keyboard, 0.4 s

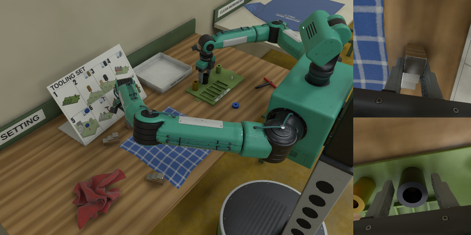R 144 980 1330, 0 100 0, 65 0 76, 58. L -220 995 1008, 0 100 0, -72 0 69, 25. Base. Camera 1023, 0 69 72, 100 1 0

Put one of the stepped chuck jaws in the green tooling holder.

R> r9 L> r9 x25
